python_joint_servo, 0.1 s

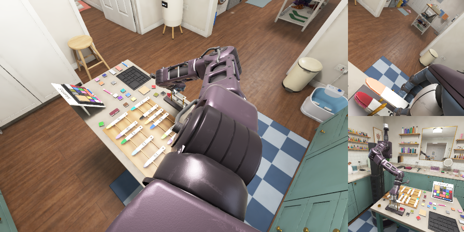R joints 17 76 -50 80 41 -72 128, 320 -583 92, 5 -3 -100, -31 -95 2, 14, tips 13 26 104, 20 51 106, 5 52 105, -9 36 47, -18 35 43. Torso joints 817. Base. Head -64 56. Camera 82 -67 706, 24 -50 -83, -90 -44 0
arm.servo_j([0.295, 1.321, -0.881, 1.393, 0.723, -1.254, 2.233])
arm.gripper.move(0.014)
arm.move_thumb(0.013, 0.026, 0.104)
arm.move_index(0.020, 0.051, 0.106)
arm.move_middle(0.005, 0.052, 0.105)
arm.move_ring(-0.009, 0.036, 0.047)
arm.move_little(-0.018, 0.035, 0.043)
torso.move(0.817)
base.move(0.000, 0.000, 0.000)
head.move(-1.121, 0.976)

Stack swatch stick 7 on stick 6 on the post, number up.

arm.servo_j([0.295, 1.301, -0.884, 1.369, 0.711, -1.244, 2.231])
arm.gripper.move(0.000)
arm.move_thumb(0.014, 0.035, 0.102)
arm.move_index(0.019, 0.046, 0.103)
arm.move_middle(0.005, 0.048, 0.103)
head.move(-1.119, 0.976)
